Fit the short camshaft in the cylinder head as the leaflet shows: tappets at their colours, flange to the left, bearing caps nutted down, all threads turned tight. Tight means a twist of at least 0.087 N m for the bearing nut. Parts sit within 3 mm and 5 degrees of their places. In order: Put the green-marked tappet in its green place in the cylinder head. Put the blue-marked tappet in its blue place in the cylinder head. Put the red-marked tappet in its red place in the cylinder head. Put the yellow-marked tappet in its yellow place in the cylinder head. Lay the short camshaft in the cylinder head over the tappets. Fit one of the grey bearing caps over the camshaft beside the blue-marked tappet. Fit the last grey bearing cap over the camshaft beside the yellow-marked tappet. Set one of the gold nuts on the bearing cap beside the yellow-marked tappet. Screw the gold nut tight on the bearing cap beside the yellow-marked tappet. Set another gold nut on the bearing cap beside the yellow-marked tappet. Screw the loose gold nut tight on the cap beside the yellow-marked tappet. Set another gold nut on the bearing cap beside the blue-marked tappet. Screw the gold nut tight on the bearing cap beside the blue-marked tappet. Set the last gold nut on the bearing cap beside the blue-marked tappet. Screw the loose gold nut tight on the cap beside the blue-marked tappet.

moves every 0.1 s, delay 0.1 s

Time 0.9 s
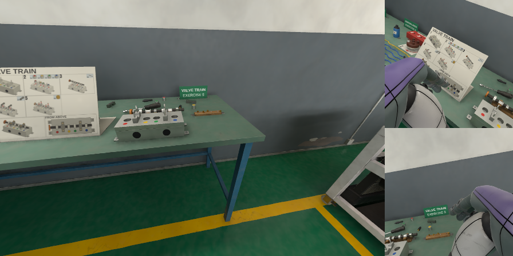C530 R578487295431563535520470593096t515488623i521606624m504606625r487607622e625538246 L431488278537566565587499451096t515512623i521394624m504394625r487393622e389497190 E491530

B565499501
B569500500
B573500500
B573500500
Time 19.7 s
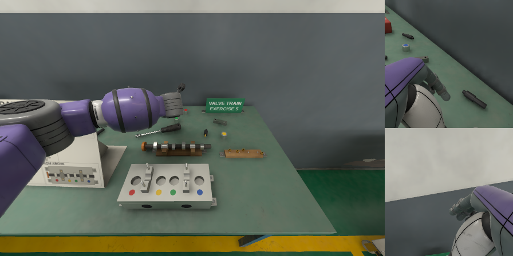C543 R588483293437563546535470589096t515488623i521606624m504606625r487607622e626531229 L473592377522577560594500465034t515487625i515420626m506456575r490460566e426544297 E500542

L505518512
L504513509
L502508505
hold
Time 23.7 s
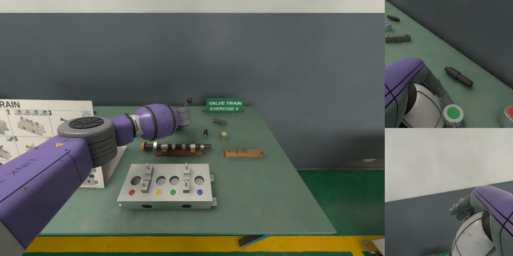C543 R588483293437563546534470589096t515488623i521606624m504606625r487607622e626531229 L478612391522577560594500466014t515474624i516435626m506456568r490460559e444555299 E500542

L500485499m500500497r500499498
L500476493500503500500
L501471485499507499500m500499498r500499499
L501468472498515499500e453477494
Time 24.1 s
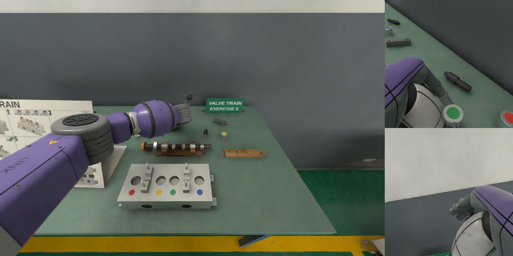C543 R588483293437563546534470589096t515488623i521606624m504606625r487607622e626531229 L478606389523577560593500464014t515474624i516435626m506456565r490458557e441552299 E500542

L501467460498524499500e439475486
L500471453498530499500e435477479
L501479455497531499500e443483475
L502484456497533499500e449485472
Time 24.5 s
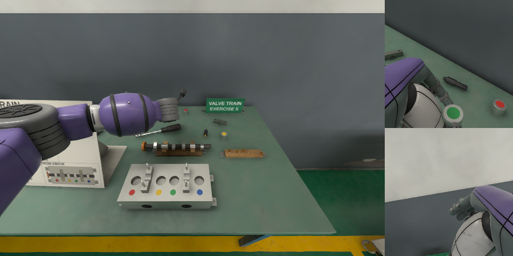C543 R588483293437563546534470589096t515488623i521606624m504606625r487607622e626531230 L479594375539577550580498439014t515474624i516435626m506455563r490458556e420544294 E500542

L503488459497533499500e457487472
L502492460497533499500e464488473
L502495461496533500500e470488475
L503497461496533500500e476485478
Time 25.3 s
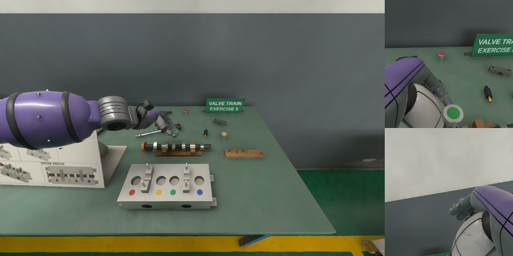C543 R588483293437563546534470589096t515488623i521606624m504606625r487607622e626531230 L482588340560580494502491400014t515474624i516435626m506455563r490458556e393533276 E500542

L505501456498532501500
L506504451498532501500
L508506446498532501500
L507508446498525501500
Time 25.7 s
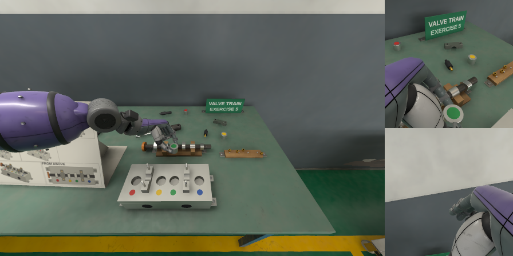C543 R588484293437563546534470589096t515488623i521606624m504606625r487607622e626532230 L484589321550580467459488410014t515474624i516435626m506455563r490458556e390531272 E500542

L506509451499517501500e494502493
L504508462499509501500
L503505476
L501502489
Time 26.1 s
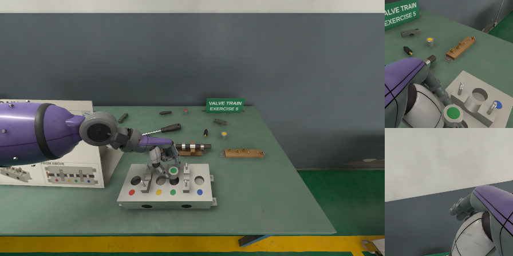C543 R588483293437563545534470589096t515488623i521606624m504606625r487607622e626531229 L486592300538581454437486423014t515474624i516435626m506455563r490458556e388532269 E500542

L500502496
hold
hold
L501501502
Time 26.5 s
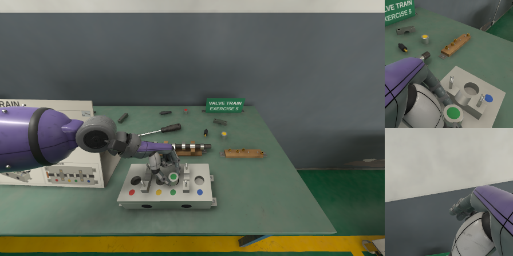C543 R588483292437563546534470589096t515488623i521606624m504606625r487607622e626531229 L486592297538580454437486424014t515474624i516435626m506455563r490458556e387532268 E500542

L501502504501501500500
L500503503
L500503501
L500503500
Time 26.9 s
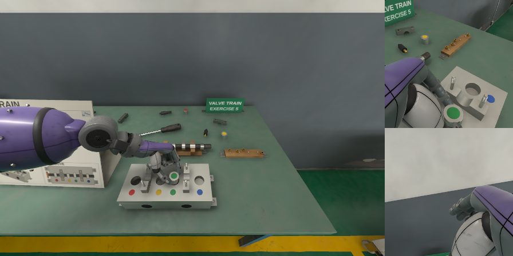C543 R588483292437563546534470589096t515488623i521606624m504606625r487607622e626531229 L486593298537581454436486424014t515474624i516435626m506455563r490458556e388533269 E500542

L500503500500499499500
L500502501501499497500
L500502500502500495500
L499502500503500494500
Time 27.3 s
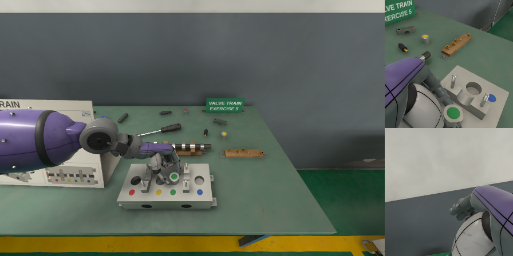C543 R588483292437563546534470589096t515488623i521606624m504606625r487607622e626531229 L486594298538580455437487424014t515474624i516435626m506455563r490458556e388534268 E500542

L498502499504500493500
L498503499503500493500
L498505499503500494500
L499505500501500496500
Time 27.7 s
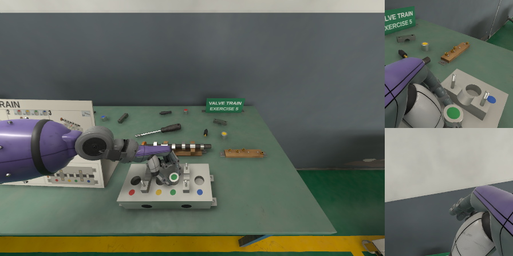C543 R588483292437563546534470589096t515488623i521606624m504606625r487607622e626531229 L486595298546578458436497424014t515474624i516435626m506455563r490458556e385537265 E500542

L499505500
L500503500500500500500
L500502499
hold
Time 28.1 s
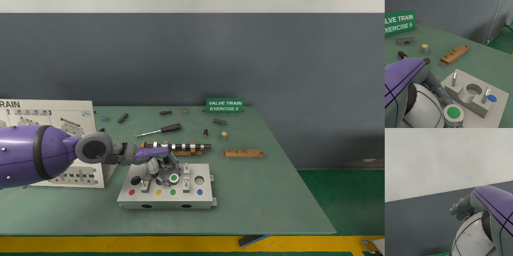C543 R588483292437563546534470589096t515488623i521606624m504606625r487607622e626531229 L486597299549577459436500423014t516474624i516435626m506455563r490458556e385539264 E500542

hold
Lt500491498i501509498
Lt500501500i500501500
Li500499500
Lt500501500i500498500
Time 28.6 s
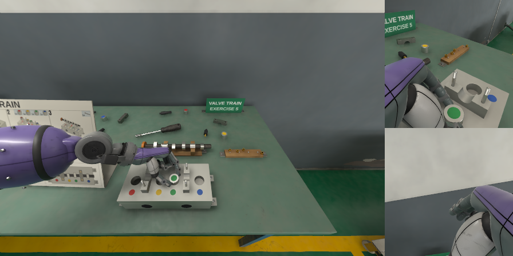C543 R588483292437563546534470589096t515488623i521606624m504606625r487607622e626531229 L486596298549577459436500423016t517476625i516435626m506455563r490458556e385539264 E500542

Lt500501500i500497500
Lt500502500i500497500
Lt499507500i500491500m500501504r500501504
Lt498508500i499490500m500501507r500501505
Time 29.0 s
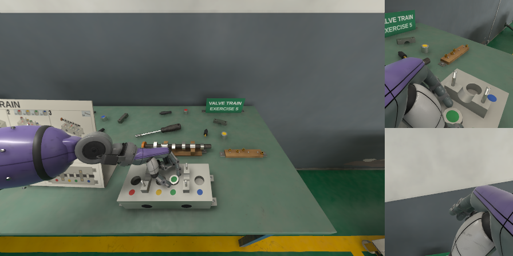C543 R588483292437563546534470589096t515488623i521606624m504606625r487607622e626531229 L486597298549577459436500423018t517477624i516433625m506455564r490458556e385539264 E500542

Lt497508500i498490500m500502507r500501505
Lm500500506r500501505
Lt497504500i499496500m500500504r500501505
Lt498499500i500499500
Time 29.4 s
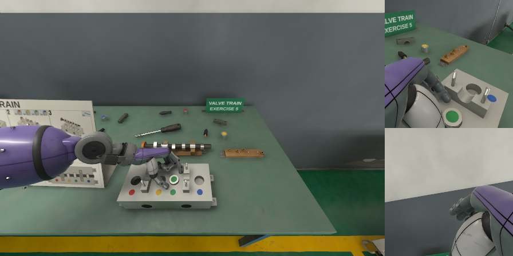C543 R588483292437563546534470589096t515488623i521606624m504606625r487607622e626531229 L486596298549577459436501423029t516484624i515423625m506457572r490459563e385539264 E500542

Lt499493499i500504499
Lt499486498i501512498m500500498r500500498
Lt500481497i502517497m500500497r500500497
L500498500t500484497i502514498m500500497
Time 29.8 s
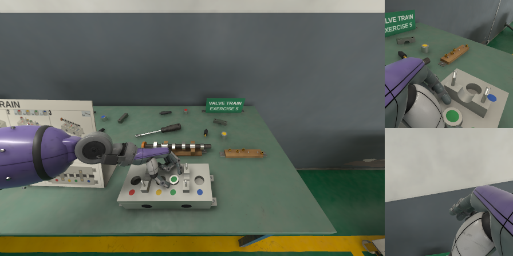C543 R588483292437563546534470589096t515488623i521606624m504606625r487607622e626531229 L486597298549577459436500424020t516478624i516430624m506457572r490460565e385539264 E500542

L501491500t498508501i499492502m500500502r500500502
L499484502t498513502i498487503m500500502
L498486502i498488502m500500502
Lt500504501i499497500m500500502
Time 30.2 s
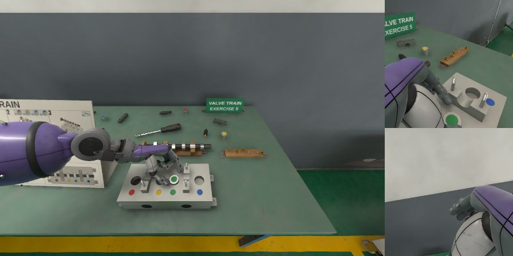C543 R588483292437563546534470589096t515488623i521606624m504606625r487607622e626531229 L485592299549577459436500423024t515480624i515426626m506457573r490460565e384537263 E500542

hold
L500500500
L499495501
L498489503
L491479510
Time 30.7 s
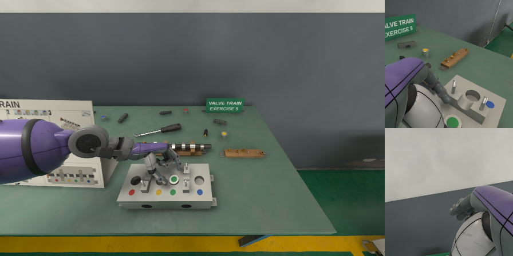C543 R588483292437563546534470589096t515488623i521606624m504606625r487607622e626531229 L485592299549577459436500424025t515481625i515425625m506457574r490460566e384537262 E500542

L482470520
L474462529
L471458532
L469455535
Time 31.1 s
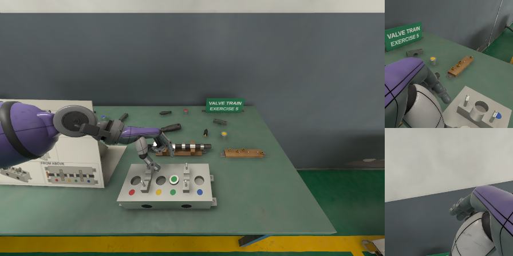C543 R588483292437563546534470589096t515488623i521606624m504606625r487607622e626531229 L479580306549577459436500423025t515481625i515425625m506457574r490460566e383534260 E500542

L469456534e502486504
L468454535
L469454535
L469455535
